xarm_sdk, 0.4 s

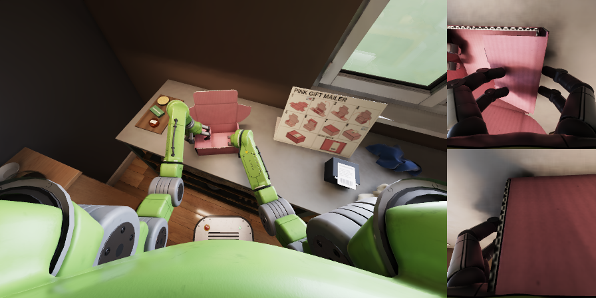R 575 -78 18, 54 2 -84, -6 100 -1, 5, tips 19 -16 129, 18 5 127, -18 5 129, -18 -16 128. L 556 127 69, 14 -22 -96, -5 97 -23, 55, tips 18 40 141, 18 -32 131, -18 -29 131, -18 37 136. Base. Head 0 60. Camera 95 1 748, 50 0 -87, 0 -100 0
right.set_servo_cartesian([575.3, -77.6, 18.0, -179.1, 32.6, -176.2])
right.set_gripper_position(33)
right.move_thumb(19.1, -16.2, 129.0)
right.move_index(18.4, 4.7, 126.6)
right.move_middle(-18.4, 4.7, 129.0)
right.move_ring(-18.4, -16.4, 128.3)
left.set_servo_cartesian([556.4, 127.0, 68.8, -166.4, 7.3, -175.0])
left.set_gripper_position(372)
left.move_thumb(18.4, 39.5, 141.0)
left.move_index(18.4, -31.6, 130.8)
left.move_middle(-18.4, -28.7, 130.8)
left.move_ring(-18.4, 37.1, 136.5)
base.move(0.0, 0.0, 0.0)
head.move(0.1, 60.1)

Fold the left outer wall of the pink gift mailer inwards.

right.set_servo_cartesian([573.6, -77.9, 3.5, -180.3, 32.3, -176.7])
right.set_gripper_position(0)
right.move_thumb(18.7, -1.1, 120.9)
right.move_index(18.4, -10.9, 115.6)
right.move_middle(-18.4, -17.6, 112.9)
right.move_ring(-18.4, 4.2, 116.2)
left.set_servo_cartesian([559.7, 134.0, 47.9, -171.4, 12.1, -175.1])
left.set_gripper_position(360)
left.move_thumb(18.4, 39.5, 141.3)
left.move_index(18.4, -30.2, 130.8)
left.move_middle(-18.4, -20.9, 130.8)
left.move_ring(-18.4, 36.8, 136.7)
base.move(0.1, 0.1, 0.0)
